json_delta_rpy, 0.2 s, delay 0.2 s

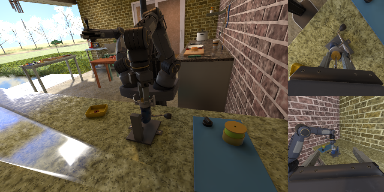R 283 -216 391, 62 78 -9, 79 -62 4, 110. L 549 207 140, 0 0 -100, 71 71 0, 38. Base. Camera 968 417 385, -80 -40 -45, -40 91 -11

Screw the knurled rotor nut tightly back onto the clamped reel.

{"left": {"position": {"x": 0.0, "y": -0.3, "z": -0.8}, "rotation": {"roll": 0.0, "pitch": 0.0, "yaw": 5.3}, "grip": 0.00}}
